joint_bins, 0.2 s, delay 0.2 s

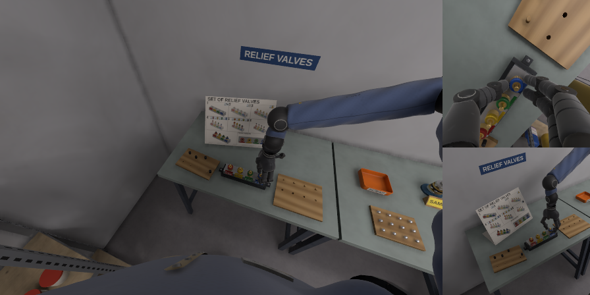R joints 91 36 -117 121 -67 -12 -24, 588 -149 80, 1 0 -100, -96 -28 -1, 28, tips 0 -26 176, 15 24 178, -15 25 178. Torso joints 859. Base. Camera 134 3 820, 64 8 -77, 12 -99 0

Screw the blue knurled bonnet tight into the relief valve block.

132 127 125 129 130 130 56 47 128 128 128 128 128 128 128 128 128 126 128 128 128
